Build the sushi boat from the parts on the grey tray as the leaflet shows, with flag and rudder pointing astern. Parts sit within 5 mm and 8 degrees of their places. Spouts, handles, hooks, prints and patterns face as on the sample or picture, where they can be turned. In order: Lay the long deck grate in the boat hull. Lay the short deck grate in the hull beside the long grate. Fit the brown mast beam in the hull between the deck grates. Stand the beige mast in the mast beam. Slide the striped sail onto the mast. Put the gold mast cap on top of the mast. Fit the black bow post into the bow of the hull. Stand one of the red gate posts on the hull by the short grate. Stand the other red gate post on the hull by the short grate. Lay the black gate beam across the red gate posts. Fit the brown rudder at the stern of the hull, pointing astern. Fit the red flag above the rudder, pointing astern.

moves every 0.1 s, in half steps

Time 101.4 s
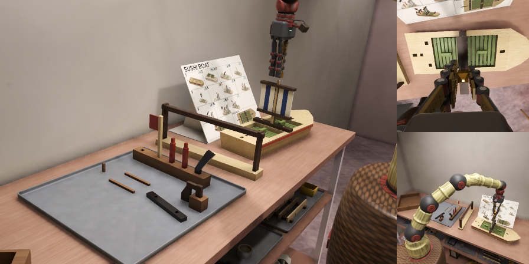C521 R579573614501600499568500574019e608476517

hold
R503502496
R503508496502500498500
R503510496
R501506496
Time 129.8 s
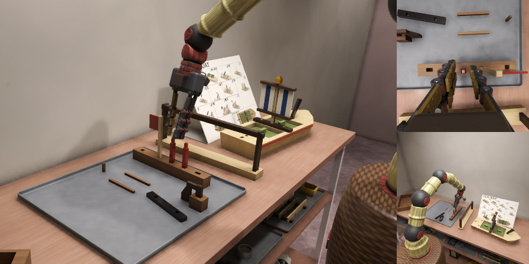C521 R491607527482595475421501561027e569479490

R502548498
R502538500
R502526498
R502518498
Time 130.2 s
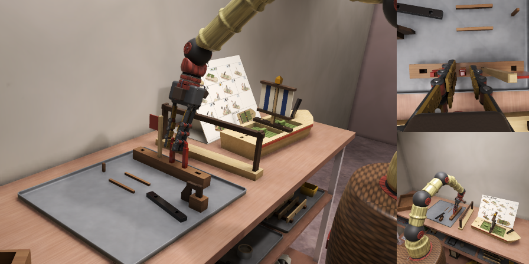C521 R491616527481595475421500561027e567484492

R502506498
R502500498
hold
R502498500500500500473
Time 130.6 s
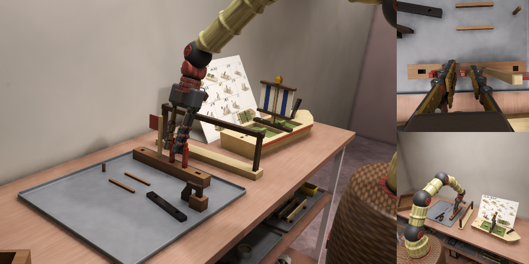C521 R491617527481595475421500561027e567484492

hold
hold
hold
hold
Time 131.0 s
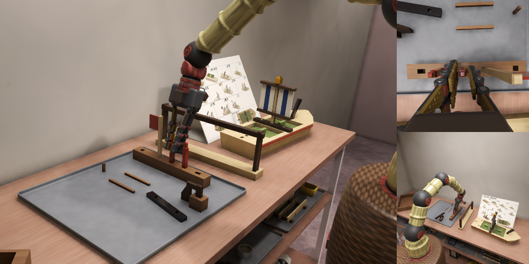C521 R491617527481595475421500561016e567484492

hold
hold
R500496498
hold
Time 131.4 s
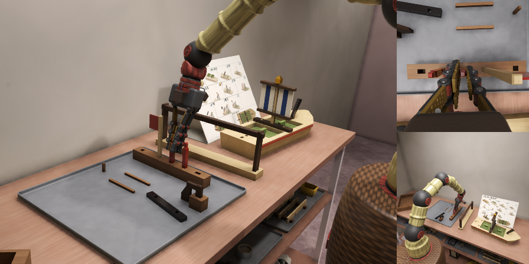C521 R491617527481595475421500561011e567484492

hold
R502496498
hold
hold
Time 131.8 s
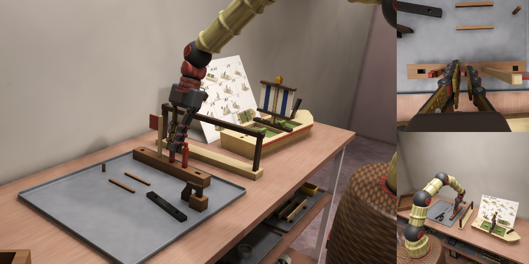C521 R491617527481595475421500561011e567484492

R502480498
R502464498
R502450498
R502450498
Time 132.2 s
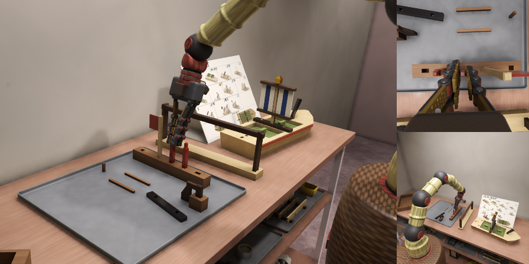C521 R491611527481595475421500561011e568481491

R500460500
R500472500
R500486498
hold
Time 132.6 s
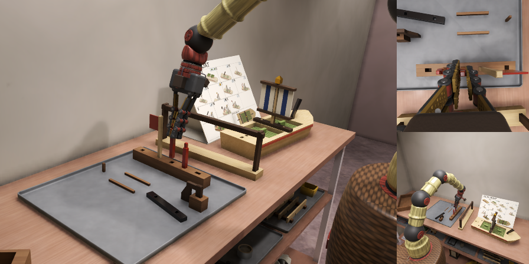C521 R490606527481595475421500561011e570479490

R502496498
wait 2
R504478499
R506454501
R511420510500508500500
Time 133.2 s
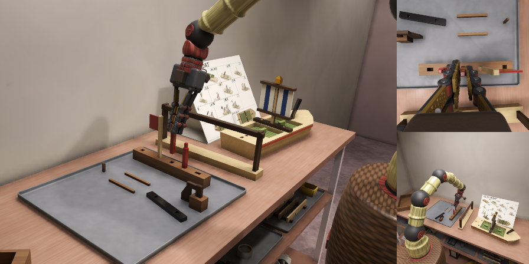C521 R491601527481595475421500561011e571477489

R518402517500516500500
R526402528500526500500
R533418535500534500500
R538438540498540498500
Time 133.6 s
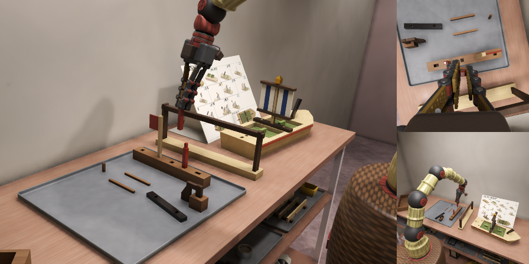C521 R496584533476595480434500575011e580468485

R540448544500540500500
R543458547500540500500
R547466550500540500500
R549474552500540500500
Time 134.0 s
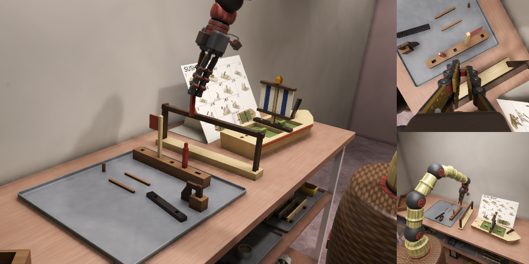C521 R505576543471595486458500591011e588462484

R550480554500540498500
R550486554500540498500
R550490554500540500500
R550496554500542500500
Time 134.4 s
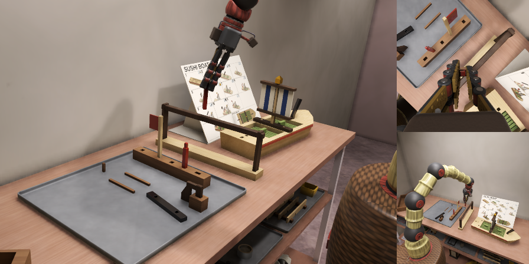C521 R514574555469595494485501599011e594460485

R552496554502542500500
R550498554502540500500
R553502552500540500500
R551506552500540498500
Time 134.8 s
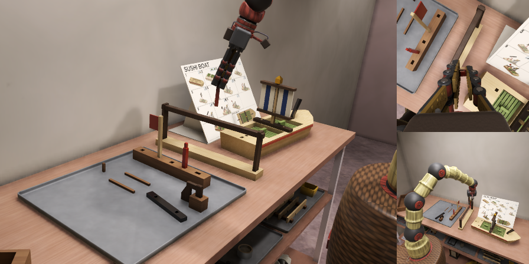C521 R525575566468595503513501599011e598459486

R551506552500540498500
R550508554502540500500
R551510552502540500500
R551514552502540500500
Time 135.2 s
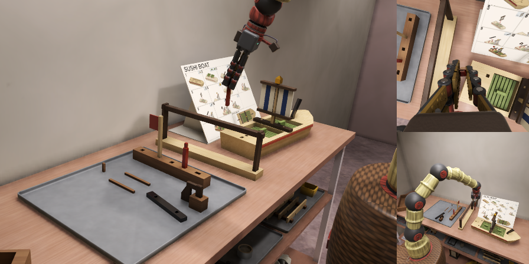C521 R535577577471595512540501592011e601460489

R549518552500542500500
R552526554500540500500
R552536554500538498500
R551552550502530498500
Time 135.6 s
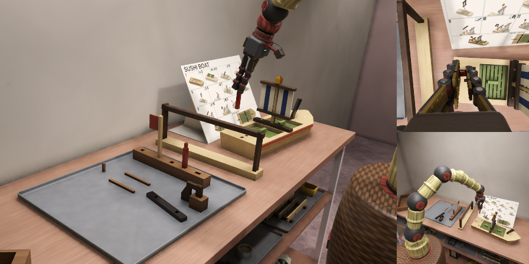C521 R545584589475595519563501578011e602463494

R542562543502522500500
R530564527
R516556513
R506544501
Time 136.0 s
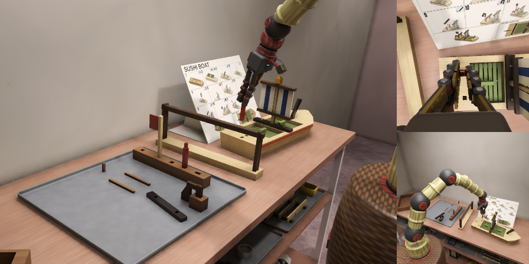C521 R550597594476595521568501573011e602469501

R500530498
R501520496
R501512496
R503506496
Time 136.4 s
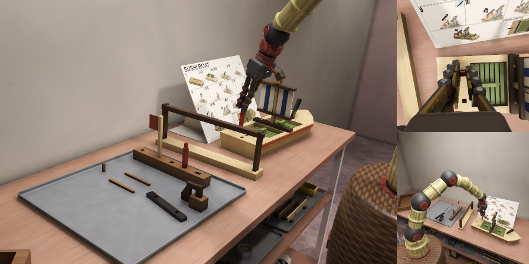C521 R550602594476595521568501573011e601471503

hold
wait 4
R499494496
hold
hold
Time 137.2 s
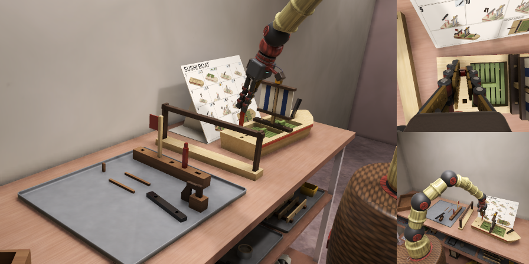C521 R550602594476595521568501573011e601471503

hold
R503502496
R505508495
R505510495
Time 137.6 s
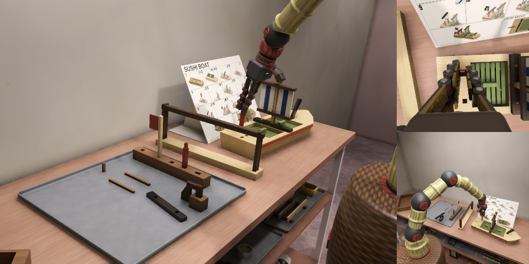C521 R550603594476595521568501573011e601472504

R503506496
R501504496
R501504496
R501506496
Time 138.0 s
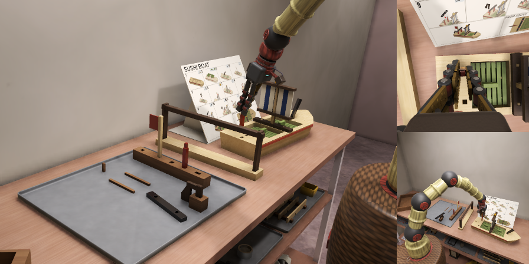C521 R550605594476595521568501573011e601472504

R503506496
R503508496
R503510496
R503514494498500498500
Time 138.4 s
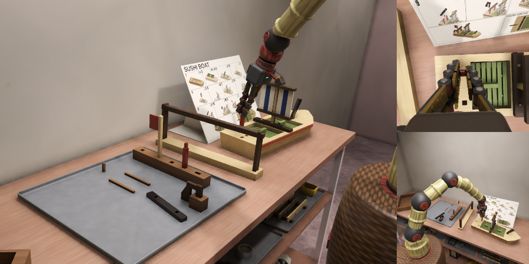C521 R550606594476595521568501573011e601473505

R501514494
R501512494
hold
R503508494
hold
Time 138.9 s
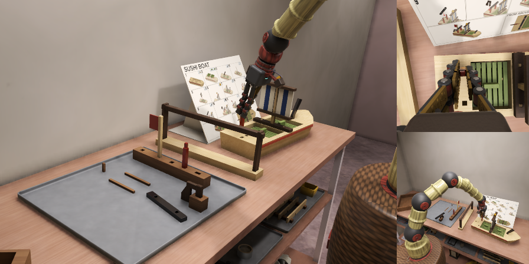C521 R550607594477595521568500573011e600474506

hold
R503518494
R503526494
R501534492
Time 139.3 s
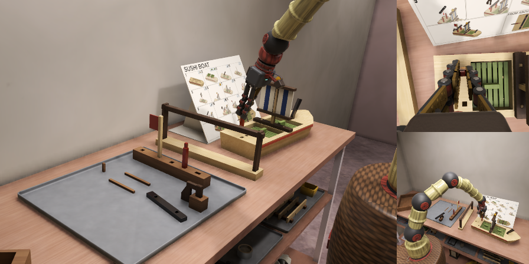C521 R550608594477595521568501573011e600475506

R501532492
R503528492498500498500
R503522492
R503516492
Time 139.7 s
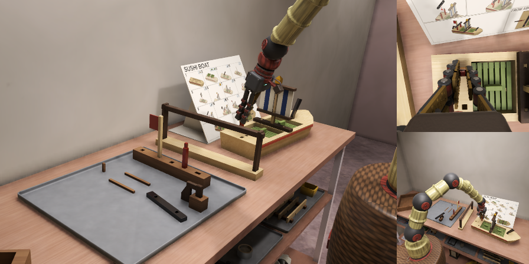C521 R550612594477595521568500574011e599477508

hold
hold
R503508494
R501502496500500500500
R501498496
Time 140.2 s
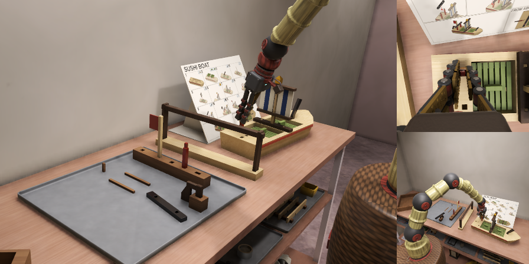C521 R550612594477595521568500574011e599477508

R501494496
hold
hold
hold
R501494496500500500515
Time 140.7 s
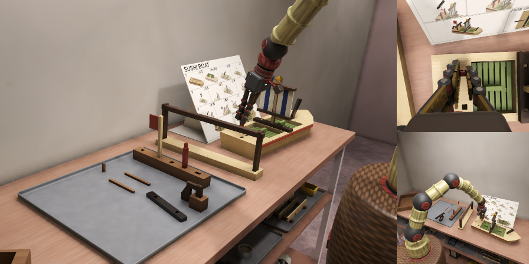C521 R550612594477595521568500574011e599476507

hold
hold
hold
hold
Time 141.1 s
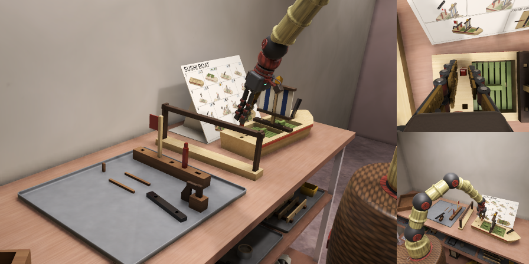C521 R550612593477595521568500574025e599476507

hold
hold
hold
R502476498
R500452498
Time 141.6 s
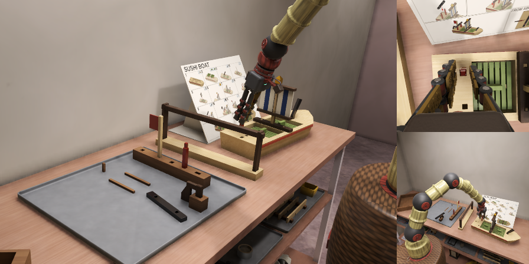C521 R550611593477595521568500574026e599476507

R500424498
R499416492
R493420481
R479434466
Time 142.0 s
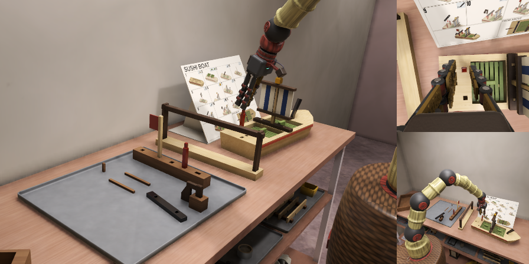C521 R550596592477595521568500574026e602468500

R461448439
R446460417500498500500
R436470401
R435480397500496500500
